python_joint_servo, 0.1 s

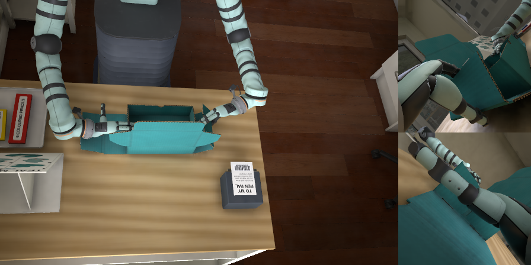R joints 42 20 -18 61 125 -87 -62, 523 -55 0, 0 57 -82, 0 82 57, 81, tips 104 9 31, 21 117 85, 1 132 82. L joints 18 29 8 91 121 -76 -49, 512 229 72, 34 -58 -74, -37 64 -67, 81, tips 13 9 104, 18 -85 105, 3 -87 105. Torso joints 209. Base. Camera 1066 -64 1221, -40 21 -89, 7 98 19
right.servo_j([0.727, 0.342, -0.306, 1.067, 2.175, -1.521, -1.086])
right.gripper.move(0.081)
right.move_thumb(0.104, 0.009, 0.031)
right.move_index(0.021, 0.117, 0.085)
right.move_middle(0.001, 0.132, 0.082)
left.servo_j([0.312, 0.499, 0.134, 1.595, 2.104, -1.331, -0.863])
left.gripper.move(0.081)
left.move_thumb(0.013, 0.009, 0.104)
left.move_index(0.018, -0.085, 0.105)
left.move_middle(0.003, -0.087, 0.105)
torso.move(0.209)
base.move(0.000, 0.000, 0.000)

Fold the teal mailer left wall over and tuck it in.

right.servo_j([0.727, 0.340, -0.310, 1.059, 2.166, -1.519, -1.089])
right.move_index(0.032, 0.118, 0.083)
right.move_middle(-0.008, 0.135, 0.075)
left.servo_j([0.317, 0.485, 0.102, 1.627, 2.043, -1.296, -0.830])
left.gripper.move(0.062)
left.move_thumb(0.013, -0.005, 0.105)
left.move_index(0.018, -0.084, 0.105)
left.move_middle(0.003, -0.074, 0.105)
